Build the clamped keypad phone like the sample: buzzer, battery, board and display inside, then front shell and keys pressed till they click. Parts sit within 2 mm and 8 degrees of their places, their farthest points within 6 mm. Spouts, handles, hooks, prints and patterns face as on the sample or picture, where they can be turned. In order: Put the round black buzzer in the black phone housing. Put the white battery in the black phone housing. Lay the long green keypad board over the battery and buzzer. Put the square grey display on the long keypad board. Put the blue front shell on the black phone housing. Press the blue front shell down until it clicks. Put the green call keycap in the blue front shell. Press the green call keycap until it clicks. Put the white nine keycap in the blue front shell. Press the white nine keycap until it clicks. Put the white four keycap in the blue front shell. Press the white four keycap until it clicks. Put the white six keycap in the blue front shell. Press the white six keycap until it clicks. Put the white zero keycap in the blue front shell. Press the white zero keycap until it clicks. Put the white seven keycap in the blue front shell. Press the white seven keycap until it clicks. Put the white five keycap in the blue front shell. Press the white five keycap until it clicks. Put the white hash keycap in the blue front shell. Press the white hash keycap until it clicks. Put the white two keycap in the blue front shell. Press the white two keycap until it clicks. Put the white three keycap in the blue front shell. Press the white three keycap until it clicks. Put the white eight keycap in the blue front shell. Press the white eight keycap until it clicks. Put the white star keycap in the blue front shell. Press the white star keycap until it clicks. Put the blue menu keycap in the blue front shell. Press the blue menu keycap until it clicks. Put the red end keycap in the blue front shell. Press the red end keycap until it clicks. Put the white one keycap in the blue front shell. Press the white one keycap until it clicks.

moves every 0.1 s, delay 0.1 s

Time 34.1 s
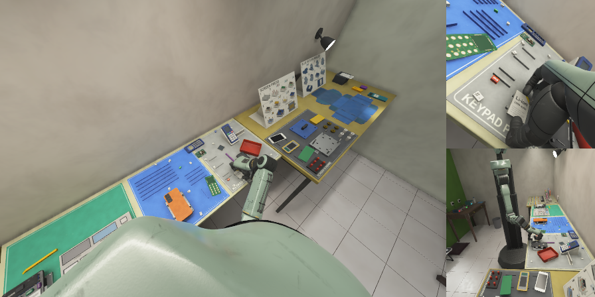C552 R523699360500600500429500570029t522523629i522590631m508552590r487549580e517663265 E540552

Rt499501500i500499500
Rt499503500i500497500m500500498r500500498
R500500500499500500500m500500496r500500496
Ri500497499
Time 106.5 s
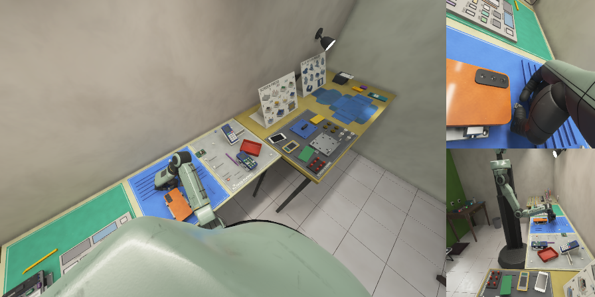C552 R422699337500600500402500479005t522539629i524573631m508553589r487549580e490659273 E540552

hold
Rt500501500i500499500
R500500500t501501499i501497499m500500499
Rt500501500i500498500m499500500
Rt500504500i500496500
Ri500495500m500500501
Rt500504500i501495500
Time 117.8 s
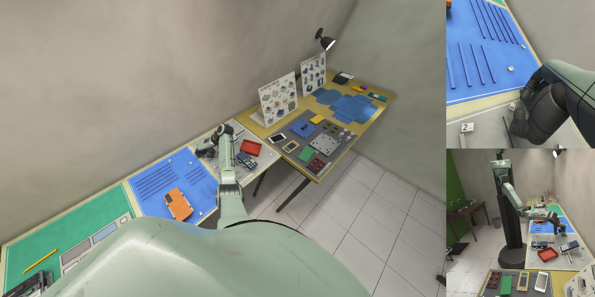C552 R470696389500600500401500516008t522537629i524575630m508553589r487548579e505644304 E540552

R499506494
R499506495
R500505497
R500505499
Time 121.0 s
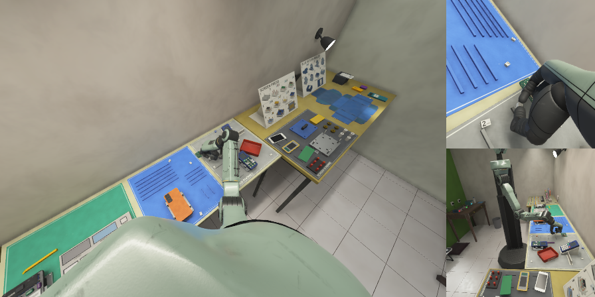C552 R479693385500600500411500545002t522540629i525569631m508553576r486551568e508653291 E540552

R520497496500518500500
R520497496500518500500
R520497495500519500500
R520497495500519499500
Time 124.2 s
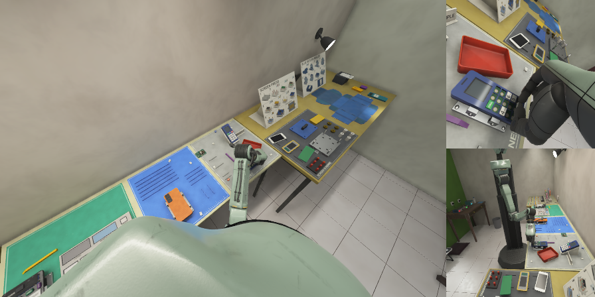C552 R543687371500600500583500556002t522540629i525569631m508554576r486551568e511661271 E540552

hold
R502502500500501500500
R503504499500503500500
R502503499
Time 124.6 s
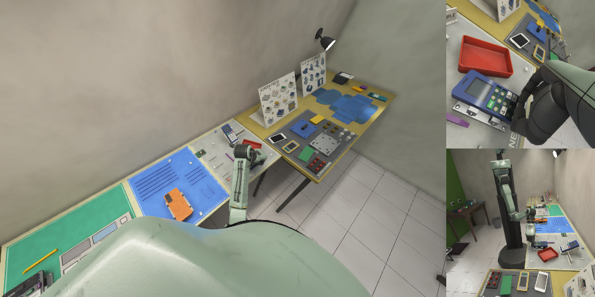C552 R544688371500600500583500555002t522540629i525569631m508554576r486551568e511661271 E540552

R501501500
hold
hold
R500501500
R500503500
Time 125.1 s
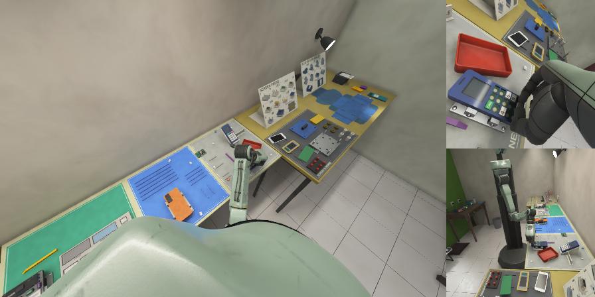C552 R544689371500600500584500554002t522540629i525569631m508554576r486551568e511661271 E540552

R500504500
R500503500
R500503500
R500503500
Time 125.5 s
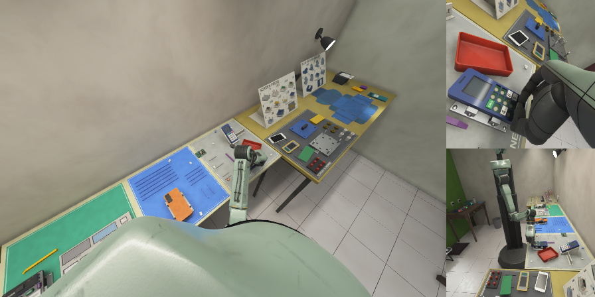C552 R544690371500600500584500554002t522540629i525569631m508554576r486551568e511662270 E540552

R500502500
hold
hold
Rt500504499i501496498r500501500
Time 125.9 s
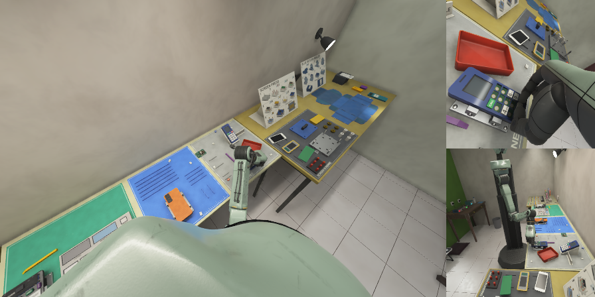C552 R544691371500600500584500554002t522540629i525569631m508554576r486551568e511662270 E540552

Rt500501499i500499499r500501500
Rt500499500i500501500r500499500
Rr500499500
Rt500498500i500502500
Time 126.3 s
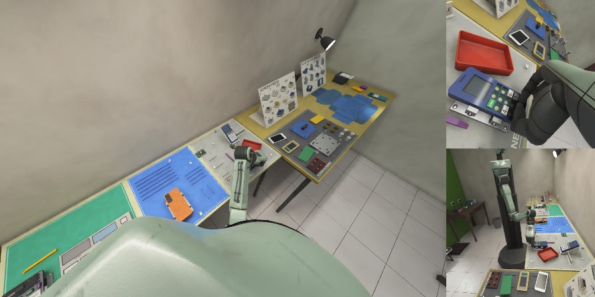C552 R544691371500600500584500554003t522539629i525570631m508554576r486551568e511662270 E540552

Rt500498500i499504500m500499505r500499505
Rt500499500m500500507r500498507
Rt500501500m500500507r500498508
Rt500501500m500500507r500499507
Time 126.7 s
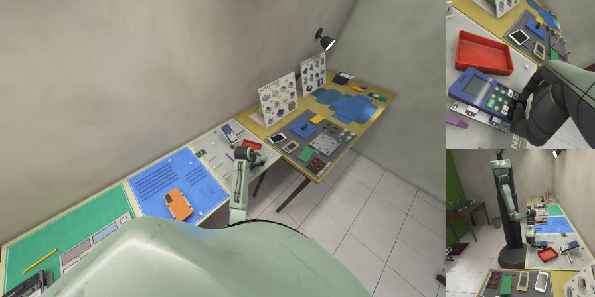C552 R544691371500600500584500554006t522538629i524574631m508553582r486549574e511662270 E540552

R500497500501500498500m500499506
R501495501502500496500r500500503
R505497503503500494500m500500502
R508500504504500494500m500500502
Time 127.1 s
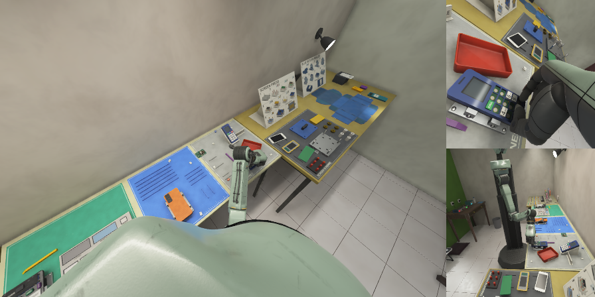C552 R545689372505600503584494554005t522539629i524574631m508552588r486548579e510662269 E540552

R507504503503500496500
R503508501502500498500
R500515500
R500522500
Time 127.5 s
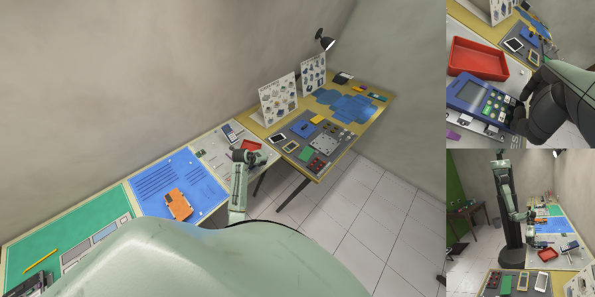C552 R547691373509599507583489554003t522541626i524574631m508552590r486548579e510662268 E540552

R501522500t500498504
Rt501497505
Rt501497506
Rt502496507
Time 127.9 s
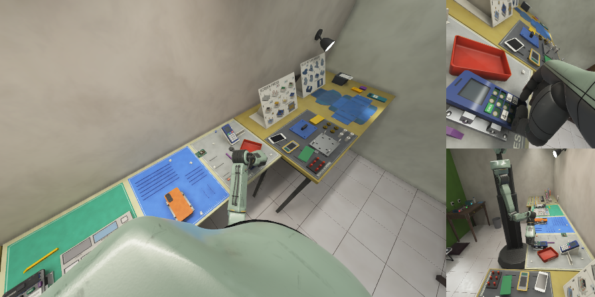C552 R547692374509599508583488554003t521541623i524574630m508552590r486548579e510663268 E540552

Rt502496508
R502515500
R502509500t502495509
R503499501t502494510
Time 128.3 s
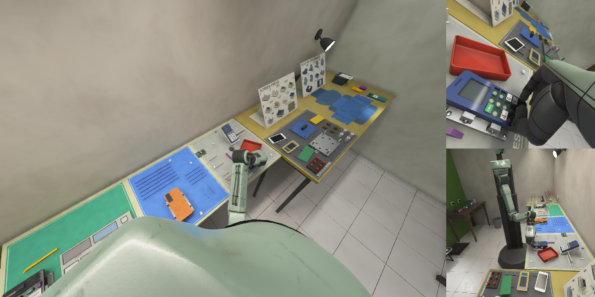C552 R547691373508599507583489554003t522541626i524574631m508552590r486548579e510662268 E540552

R507489503t502491510i500502500
R518484511499501501500t502491506
R530484520498501502500t501496501
R538496525498501503500t499502495
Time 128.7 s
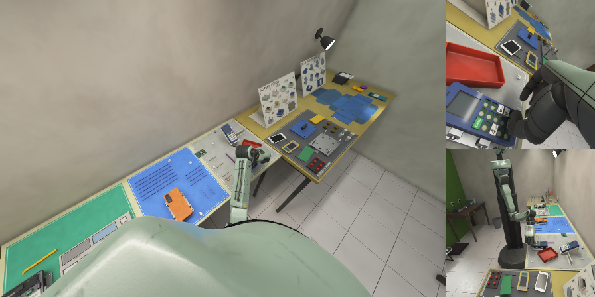C552 R554685377507600504584492554013t524532635i524576631m508552590r486548579e513660275 E540552

R543509527498501503500t498504494
R542515527498501503500
R538515525499501503500
R531513520499501502500t500501499
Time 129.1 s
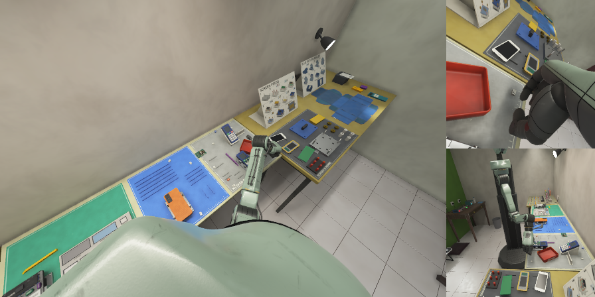C552 R572691389501600501585499553009t522536629i524576631m508552590r486548580e522653289 E540552

R524512515
R515511509500500501500
R507508505
R502504502
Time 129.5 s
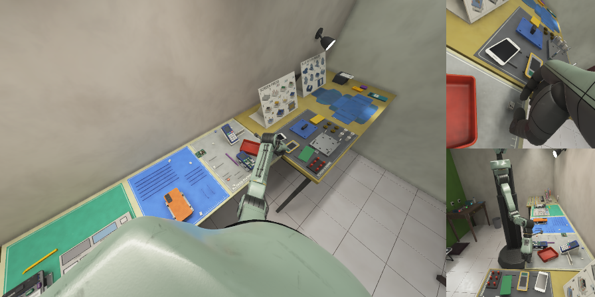C552 R579695393499600499585501552008t522537628i524576631m508552590r486548580e526649294 E540552

hold
hold
R500500500
hold
R499503502
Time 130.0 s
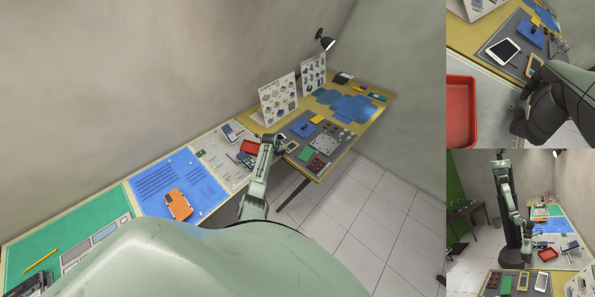C552 R579696394500600500585501552008t522537628i524576631m508552590r486548580e526649294 E540552

R498505504
R497506505
R497506504
R499506502
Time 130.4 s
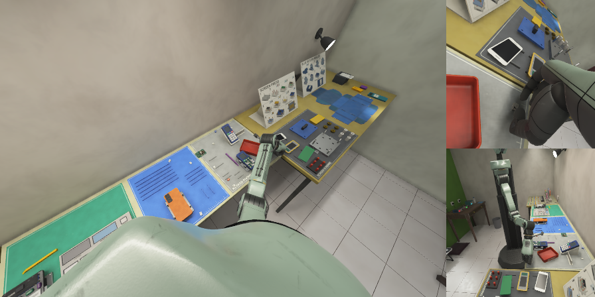C552 R578698395500600500585500552008t522537628i524576631m508552590r486548580e526648295 E540552

R500505500
R500503500
hold
hold
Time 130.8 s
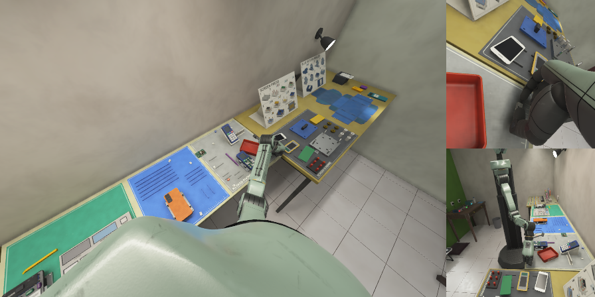C552 R578700396500600500585501552008t522537628i524576631m508552590r486548580e526648295 E540552

Ri500498499
hold
Rt500502499i500496498m500500498r500500498
Rt500502500i500499500m500501500r500500501
Rt500501500i500499500m500500499r500501500
Rt500499501i500501501m500500501r500500501
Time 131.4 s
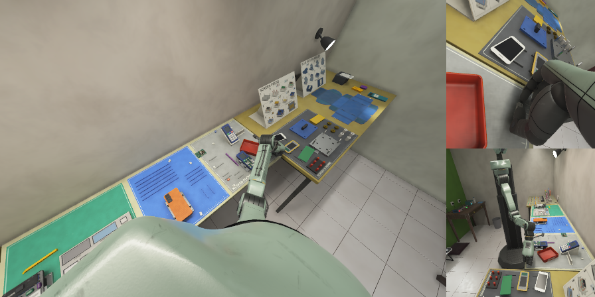C552 R578700396500600500585500552006t522538629i524573630m508552589r486549580e526648295 E540552

Rt500499500i500499500
Rt500502499i500497499m500500499r500500498
Rt500503500i500497500m500500501r500500501
Rt500505501i500496501m500500501r500500501
Rt500504501i500496501r500500501
Rt500499500i500499500
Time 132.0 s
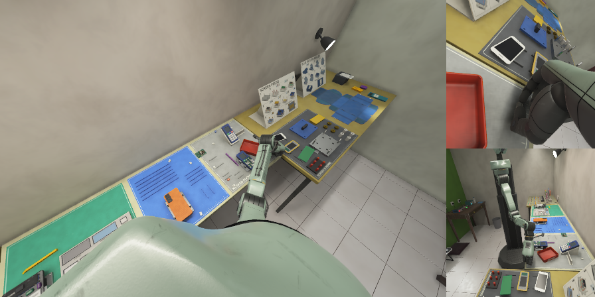C552 R578700396500600500585500552001t522541629i524570631m508552590r486548580e526648295 E540552

Rt501501498i501498498m500500499r500500499
R500501500t501503497i501496497m500499496r500500496
hold
Rt500505498i500496498m500500496r500500496
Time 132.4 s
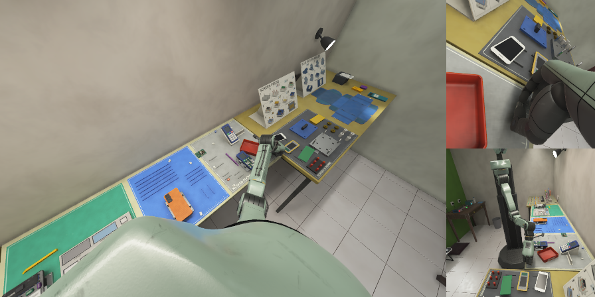C552 R578700396500600500585500552001t523540628i525570630m508552587r486549577e526648295 E540552

R500499500m500500496r500500497
R500496500m500500496r500500497
R499493499m500500496r500501497
R495491497
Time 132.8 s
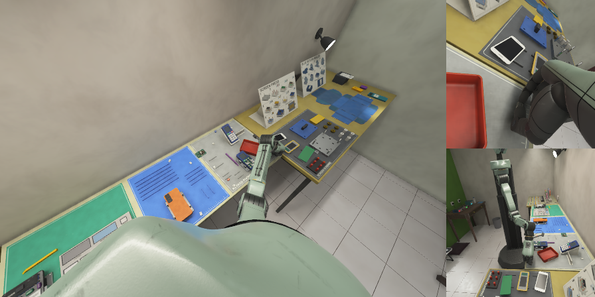C552 R578699396500600500585500552001t522540628i524570630m508552582r486549573e526648295 E540552

R490491494m500500496r500501497
R484489489
R477488485m500501497r500501497
R468487481500499500500
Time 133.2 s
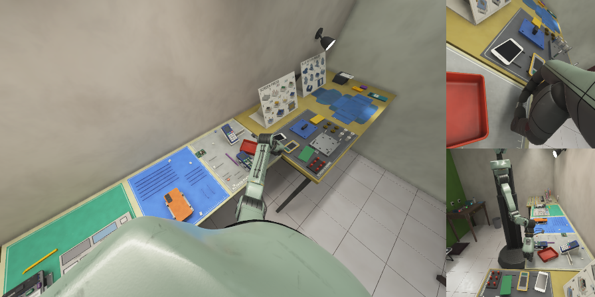C552 R571693391500600500585500552001t522540628i524570630m508552578r486550569e522652290 E540552

R463487477
R459487474499499500500m500502499r500501499
R458487474
R460488475499499501500
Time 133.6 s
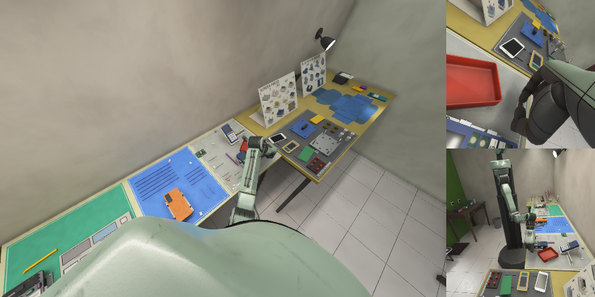C552 R554687380501600501585499553003t522540628i524570630m508554576r486551568e515658280 E540552

R464492477
R470500481
R477507486
R486509491
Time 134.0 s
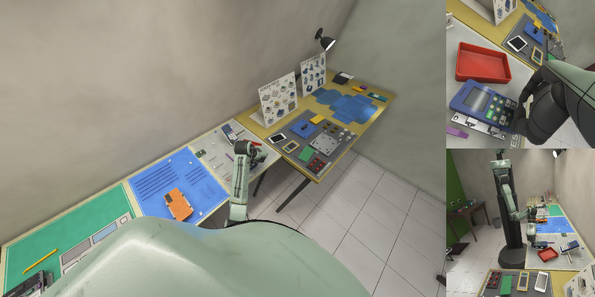C552 R542686372500600500584500554003t522540628i524570630m508554576r486551568e510661272 E540552

R492508495500499500500
hold
R499501500
R500500500499500501500
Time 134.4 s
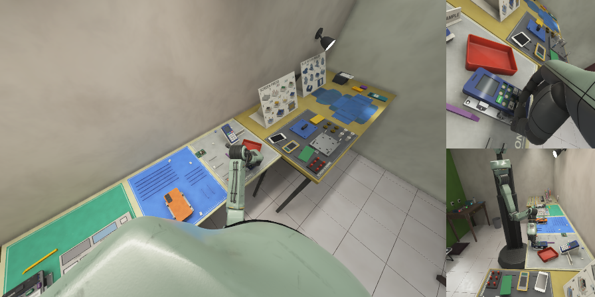C552 R539688370500600500584499555003t522540628i524570630m508555576r486551568e509662270 E540552

hold
R500500500500500500500
R500500500501500500500
R500502500503498502500
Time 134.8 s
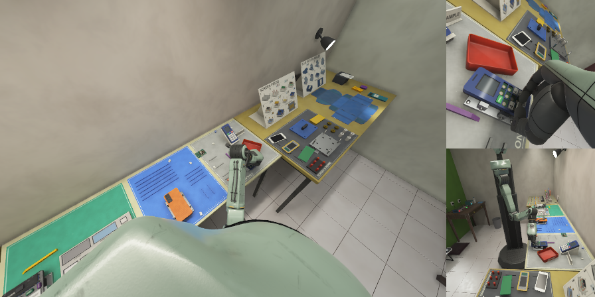C552 R538689370500600500584500555003t522540628i524570630m508555576r486551568e509662270 E540552

R500503499506496504500
R500503499
R500503499
R500504500
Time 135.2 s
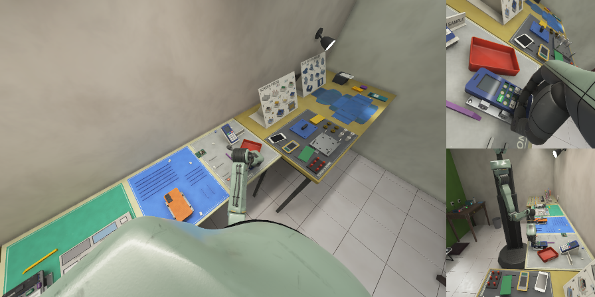C552 R538690371496600505582500558003t522540628i524570630m508555576r486551568e510663266 E540552

R500504501
R500502500
hold
hold
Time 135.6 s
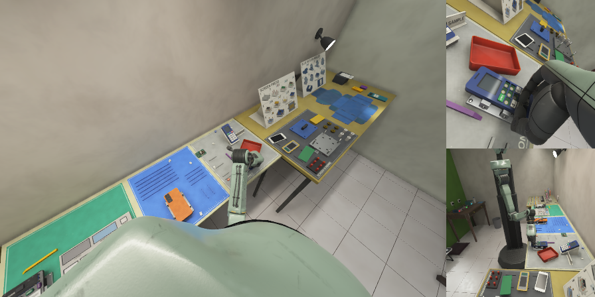C552 R538691370496600505582500557003t522541628i524570631m508555576r486551568e510663266 E540552

hold
Rt501504499i501497499
Rt500501500i500499500
Rt500499500i500501500
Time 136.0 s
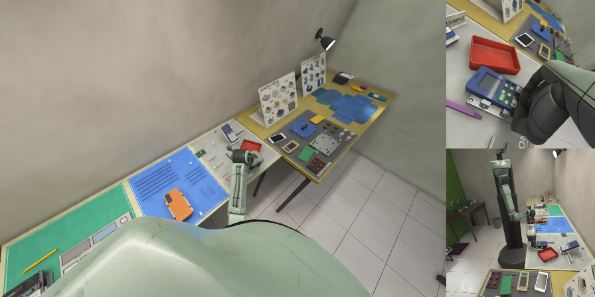C552 R538691370496600505582500557002t522541629i524570631m508555576r486551568e510663266 E540552

hold
Rt500498500i500501500
Ri499503500m500499505r500498505
Rm500500507r500499506
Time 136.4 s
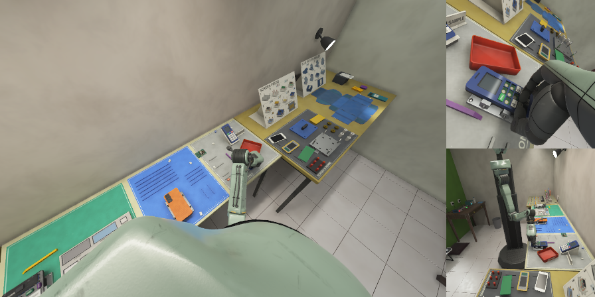C552 R538691370496600505582500557004t522539629i524571631m508554576r486551568e510663266 E540552

Ri500502500m500500507r500499506
Rm500500507r500499506
R500497500500500498500m500500503r500499505
R501495501500501495500m500500503r500499504
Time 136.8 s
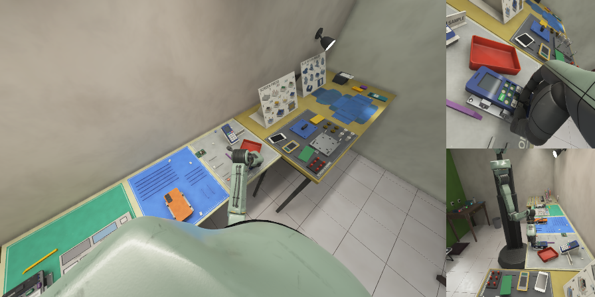C552 R538691370496600505582500557006t522539629i524574631m508554586r486549576e509663266 E540552

R505496504501503492500m500500502
R509499506501503490500
R506504504500502494500m500499502r500500501
R502508501500501498500
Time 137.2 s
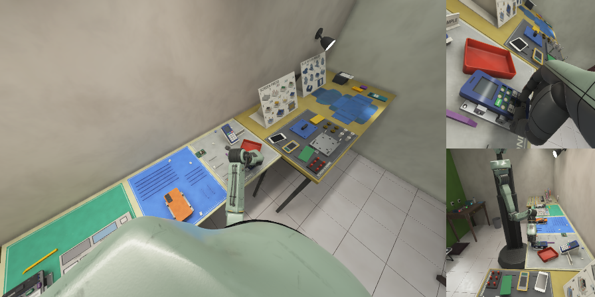C552 R541690372508599506583490555006t522539629i524574631m508554588r486548579e509662267 E540552

R501515500
R501523499
R502523499t501500503
Rt502500504
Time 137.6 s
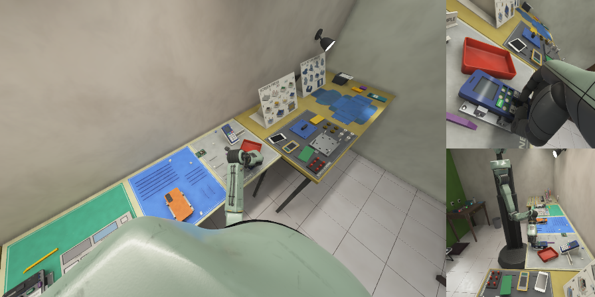C551 R542692374509599508583488554005t521540625i524574630m508553589r486549580e509663268 E540552

Rt502499505
Rt502499506
R502520500t502499507i499500502
R502516500t503499508
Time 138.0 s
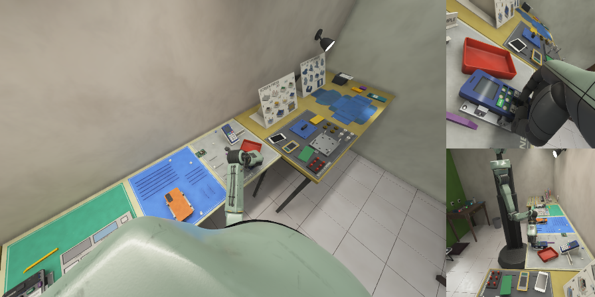C551 R542691374509599508583489554004t521540625i524574630m508553589r486549580e509663268 E540552

R503511500
R502501500t503498507
R498491500t503497506
R484484501499498500500i500500499
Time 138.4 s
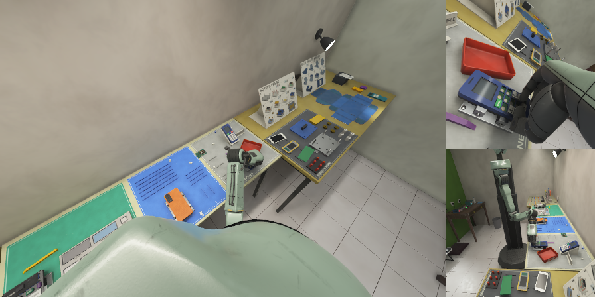C552 R540689372508599506583490554005t523539632i524574632m508553589r486549580e508662267 E540552

R468481502499497500500t500499499
R456489502499496500500t498501496
R451500503499495501500
R450505503499495502500
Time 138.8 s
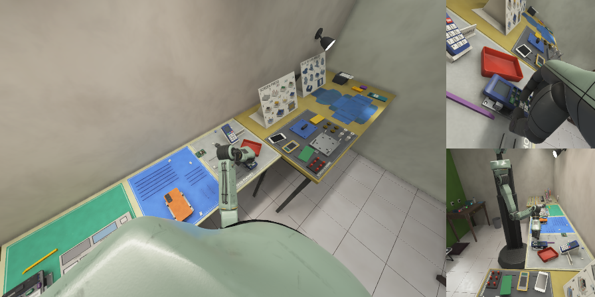C552 R523685373508600505580491559005t523539630i524574631m508553589r486549580e505662269 E540552

R450505503499495502500
R449505502499495502500t500500499
R449505502499495502500
R449505503498495502500
